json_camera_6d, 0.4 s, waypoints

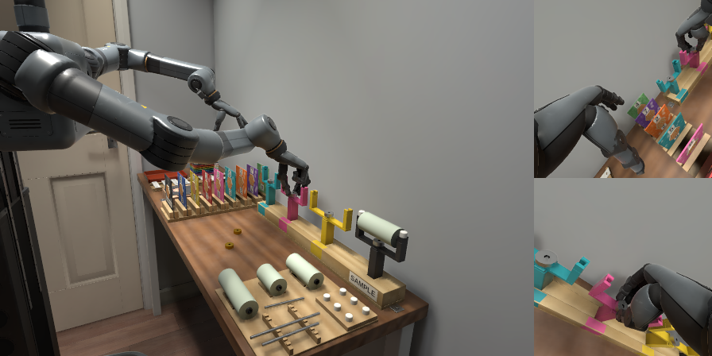R 80 39 1067, 2 98 22, 93 -10 36, 15, tips 11 30 123, 25 58 124, 6 63 125, -13 42 57. L -139 -161 1295, -1 96 29, -99 3 -16, 96, tips 17 13 122, 29 -106 123, 6 -107 125, -18 -107 121. Base. Camera 476, 2 -96 -29
{"right": {"position": [0.080, 0.039, 1.067], "rotation": [-0.377, -0.194, 0.906, 0.926, -0.100, 0.364], "gripper": 0.015, "thumb": [0.011, 0.030, 0.123], "index": [0.025, 0.058, 0.124], "middle": [0.006, 0.063, 0.125], "ring": [-0.013, 0.042, 0.057]}, "left": {"position": [-0.139, -0.161, 1.295], "rotation": [0.164, 0.288, -0.944, -0.986, 0.033, -0.161], "gripper": 0.096, "thumb": [0.017, 0.013, 0.122], "index": [0.029, -0.106, 0.123], "middle": [0.006, -0.107, 0.125], "ring": [-0.018, -0.107, 0.121]}, "base": [0.000, 0.000, 0.000]}

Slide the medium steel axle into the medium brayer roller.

{"right": {"position": [0.081, 0.040, 1.066], "rotation": [-0.281, -0.199, 0.939, 0.960, -0.073, 0.272], "gripper": 0.001, "thumb": [0.025, 0.068, 0.104], "index": [0.024, 0.043, 0.117], "middle": [0.006, 0.043, 0.114], "ring": [-0.013, 0.041, 0.058]}, "left": {"position": [-0.140, -0.162, 1.295], "rotation": [0.172, 0.287, -0.942, -0.985, 0.034, -0.169], "gripper": 0.096, "thumb": [0.017, 0.013, 0.122], "index": [0.029, -0.106, 0.123], "middle": [0.006, -0.107, 0.125], "ring": [-0.018, -0.107, 0.121]}, "base": [0.000, 0.000, 0.000]}
